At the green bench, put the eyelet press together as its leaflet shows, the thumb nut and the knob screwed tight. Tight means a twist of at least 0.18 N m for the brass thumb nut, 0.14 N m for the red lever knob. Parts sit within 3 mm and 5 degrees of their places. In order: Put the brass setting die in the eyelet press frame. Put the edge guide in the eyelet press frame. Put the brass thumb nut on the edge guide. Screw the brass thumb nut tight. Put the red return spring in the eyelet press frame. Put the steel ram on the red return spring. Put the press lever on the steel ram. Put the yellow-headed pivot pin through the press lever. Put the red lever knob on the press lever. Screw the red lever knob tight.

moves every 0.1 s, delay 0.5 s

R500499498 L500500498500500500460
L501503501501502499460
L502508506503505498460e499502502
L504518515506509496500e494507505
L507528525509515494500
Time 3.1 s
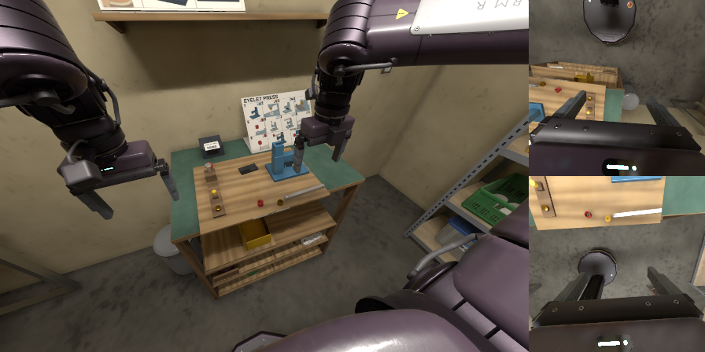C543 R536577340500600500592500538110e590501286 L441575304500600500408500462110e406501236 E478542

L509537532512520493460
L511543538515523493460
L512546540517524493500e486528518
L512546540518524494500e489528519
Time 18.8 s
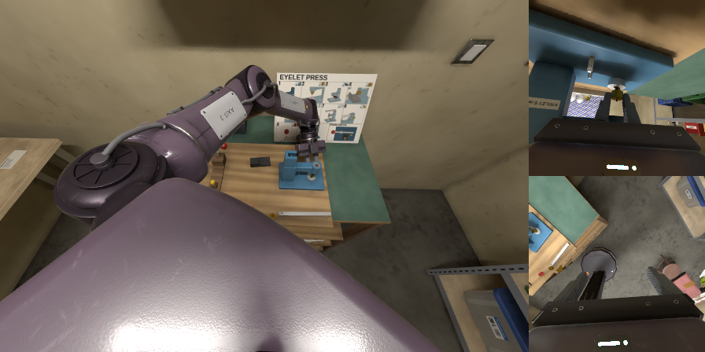C560 R616571252500600500577500436110e594495179 L551658341516564425598501522021e492564337 E540559

hold
hold
L498499498
hold
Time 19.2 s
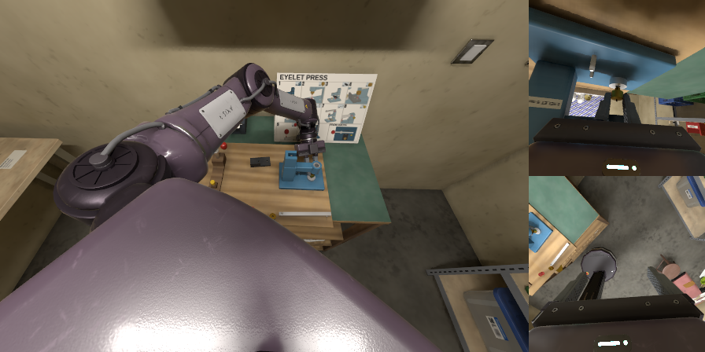C560 R616571252500600500577500436110e594495179 L551658341516564425598501521021e492564337 E540559

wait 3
L499500499501500500500
L499501498503500501500
L499501498505500501500
L499501498505500501500
L499501498505500501500
L499503498505500501500
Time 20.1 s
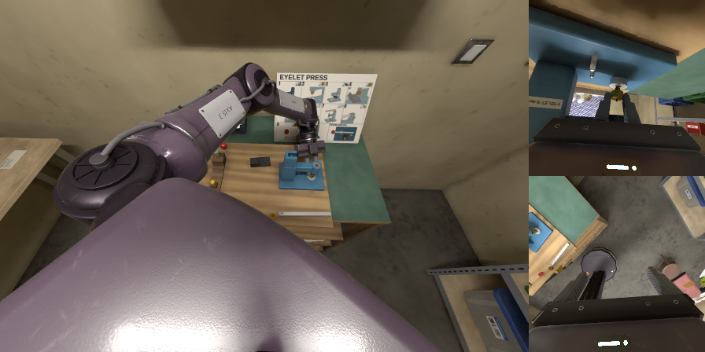C560 R616571252500600500577500436110e594495179 L550658341516564425598501521021e491563337 E540559

L499504498504500501500
L499502498503500501500
L499502498
hold
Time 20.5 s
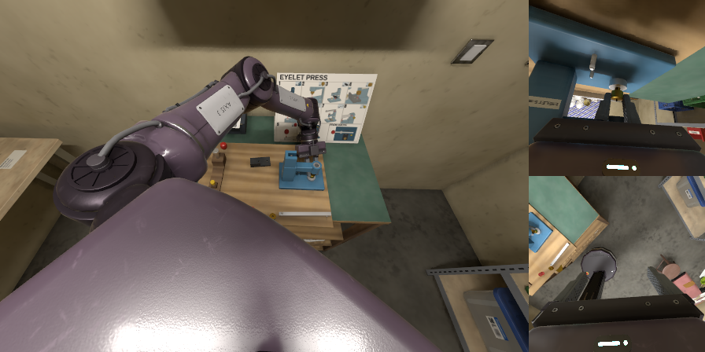C560 R616571252500600500577500436110e594495179 L551659340515570430598501521021e491561338 E540559

hold
L499500498
hold
hold
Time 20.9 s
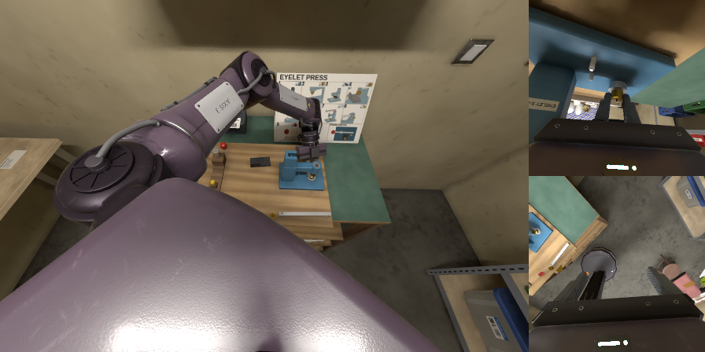C560 R616571252500600500577500436110e594495179 L551661340514574434598501521021e491559338 E540559

L499500498500500500517
hold
hold
hold
L499499499
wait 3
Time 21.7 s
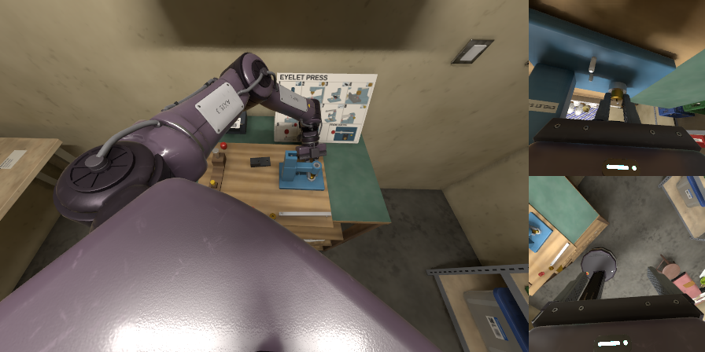C560 R617571252500600500577500436110e594495179 L551661340514574434598501521021e491559338 E540559

hold
L497497505
L495494512
L494490523
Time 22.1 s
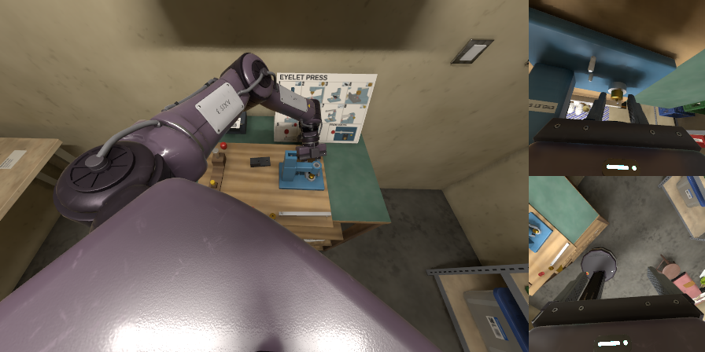C560 R616571252500600500577500436110e594495179 L551661340514574434598501521038e491559338 E540559

L490486531501499501530
L484486532503494507500
L478488531506487515500e505495499
L470488532511480523500e504490499
L464488532514474527500e501488502
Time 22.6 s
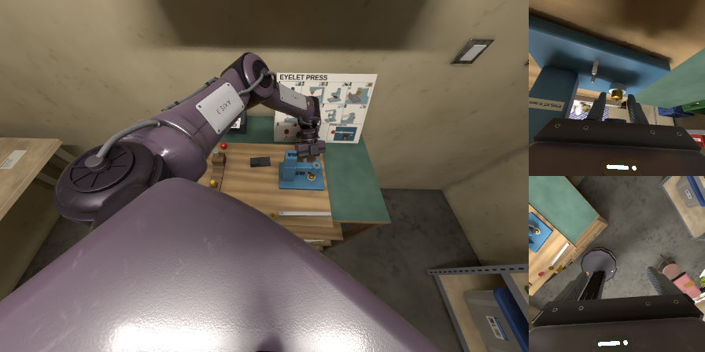C560 R616571252500600500577500436110e594495179 L550659344514574434598501521038e491559338 E540559

L460491528517470527500e490491505
L457495520518469527500e479493508
L453499509518468525500e462492512
L453502500520468521500e450491513
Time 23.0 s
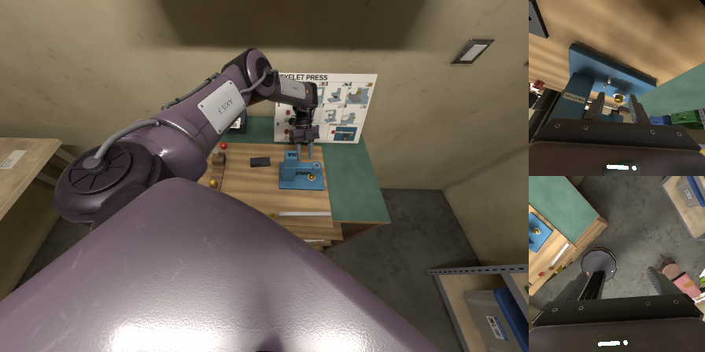C560 R616571252500600500577500436110e594495178 L542654359510580441592514536050e492557337 E540559

L454505493522467518500e450493509
L455510487522468515500e457500504
L465513487519473510500e471502501
L475516490514480506500e484506500
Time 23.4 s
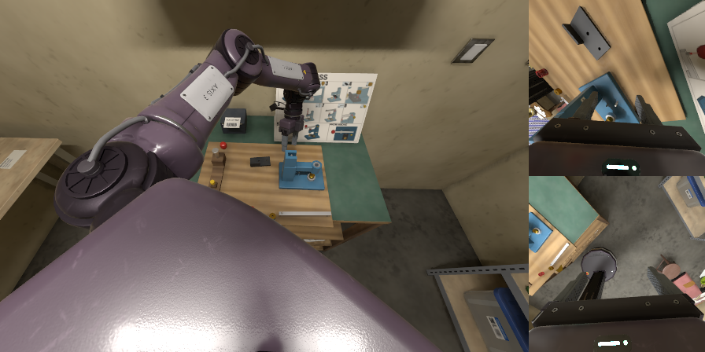C560 R616570252500600500577500436110e593495179 L525650370496594465556531577068e485550341 E540559

L487516495508489503500
L495515498
L498509499
hold
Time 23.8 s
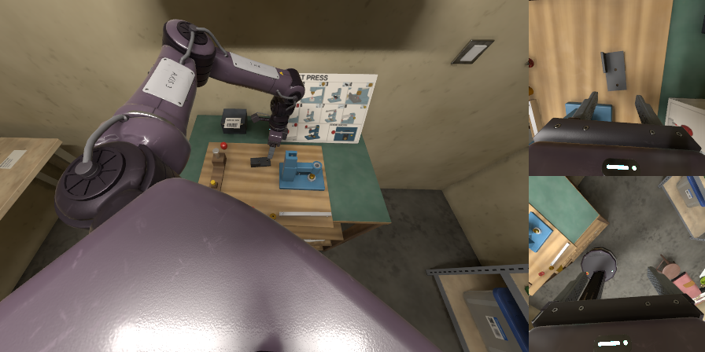C560 R617571252500600500577500436110e594495179 L506655367483598491506510599068e462548345 E540559

hold
hold
hold
L500499499
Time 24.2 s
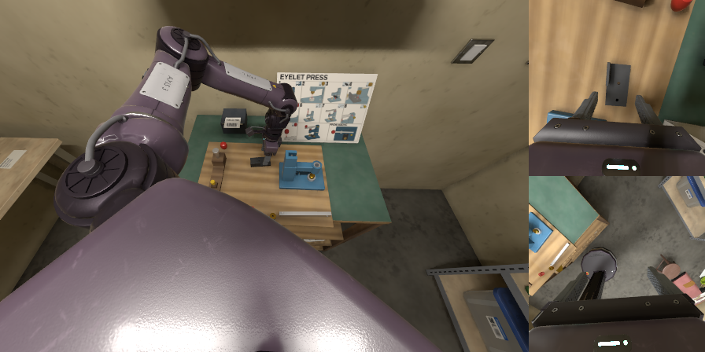C560 R617571252500600500577500436110e594495179 L501661365479598499491499600068e458551345 E540559

L501499499
L501499499
hold
hold
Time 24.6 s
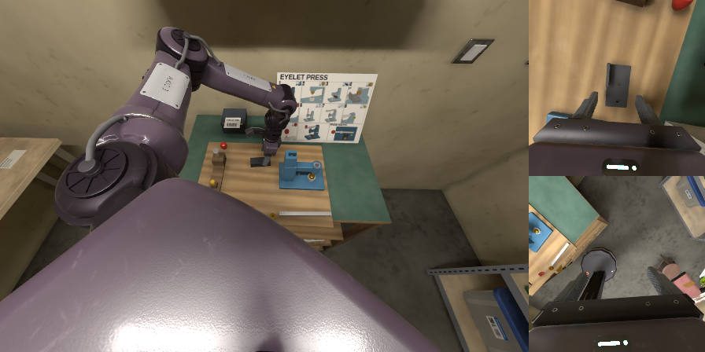C560 R617571252500600500577500436110e594495179 L501661365480598499492500600068e458551345 E540559

L499503499
L499507500
L500512500
L500516499
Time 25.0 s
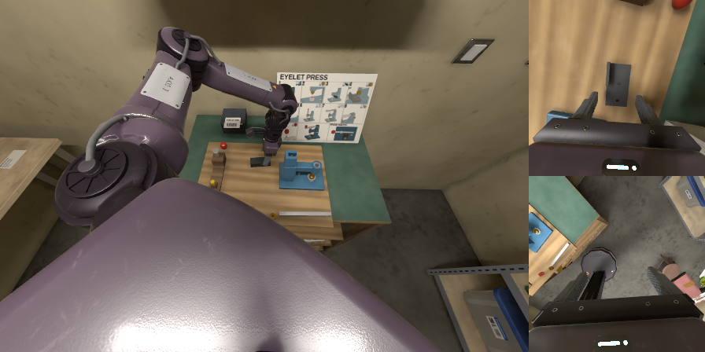C560 R617571252500600500577500436110e594495179 L501661365480598499492500600068e458551345 E540559

L500514500500500500500
L499509500500500500468
L499504499500500500500
L499502498
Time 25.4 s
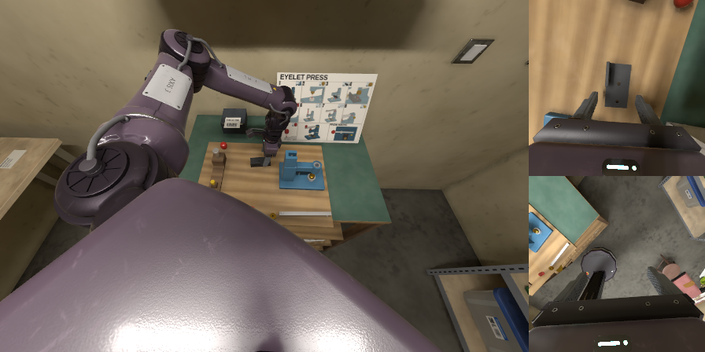C560 R617571252500600500577500436110e594495179 L501664365480598499492500600068e458552345 E540559

L500501499
hold
hold
hold
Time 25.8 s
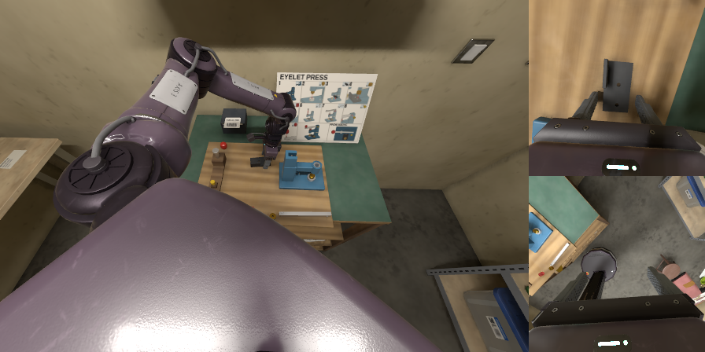C560 R617571252500600500577500436110e594495179 L501669365479598498492500600068e461556345 E540559

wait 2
L499494499
L500487500500499500500
L504479504500495500500
L510476508501489499500
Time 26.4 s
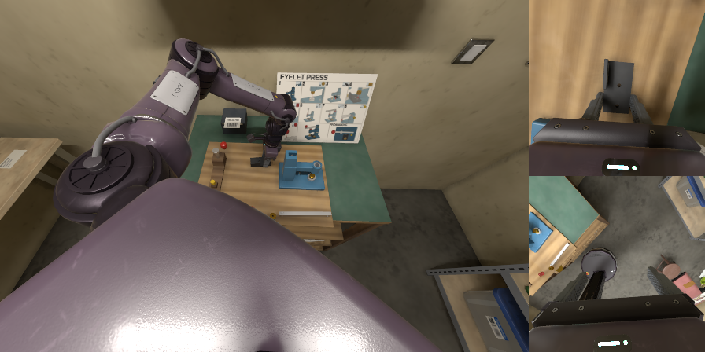C560 R617571252500600500577500436110e594495179 L501670366479598498492500600047e461556345 E540559

L520481517501477498500
L529489524501466497500e531505499
L536493523501460498500
L539493517501457498500
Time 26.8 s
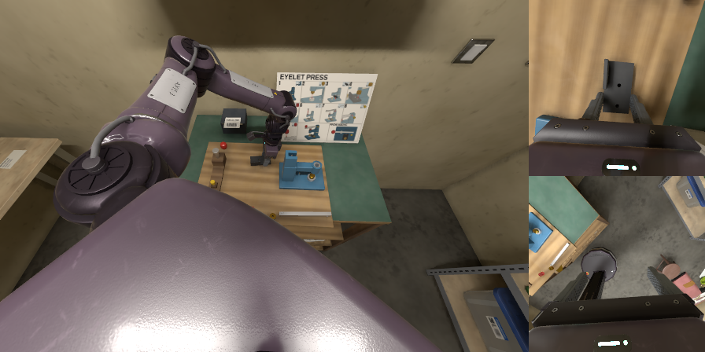C560 R617571252500600500577500436110e594495179 L501666366479598498490500600047e460555345 E540559

L540494502500456499500
L540493490499457500500e534507490
L539493480498460500500e528501493
L535493476497464501500e520502492
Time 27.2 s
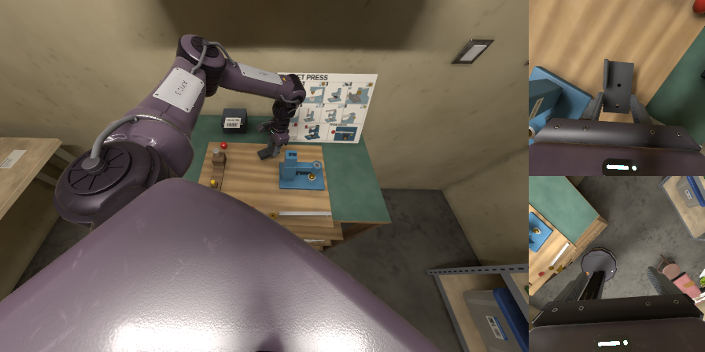C560 R617571252500600500577500436110e594495179 L512660375485598492451499587047e466554345 E540559

L524499473497474501500e509505496
L513504471498485501500
L503506468499493500500
L499504467
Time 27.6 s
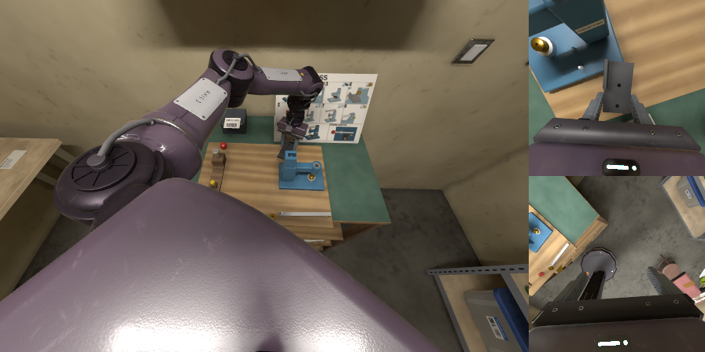C560 R616571252500600500577500436110e594495178 L530658374494598484408500539047e481559341 E540559

L497502474
L498501482500500500500
L499500491
hold
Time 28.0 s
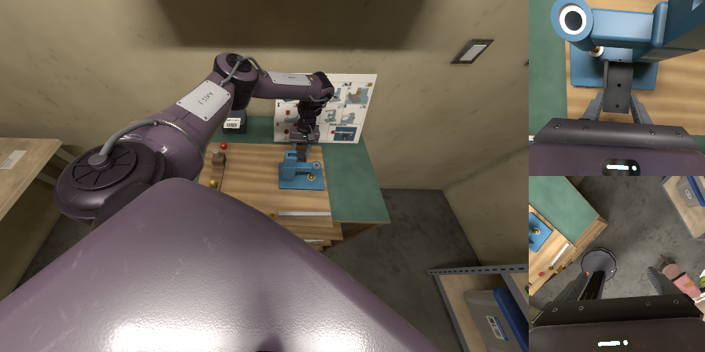C560 R616571252500600500577500436110e594495179 L540658363498598479400499506047e483560341 E540559

L499499499
hold
hold
L498499499
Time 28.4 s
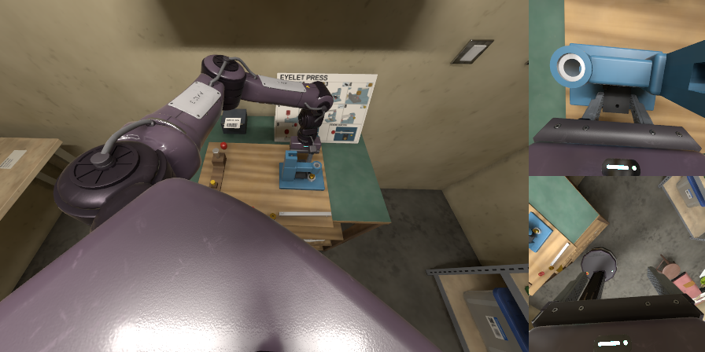C560 R617571252500600500577500436110e594495179 L540659353499598479400500505047e477562342 E540559

L497500499500499500500
L498502499
L499504499
L499504499
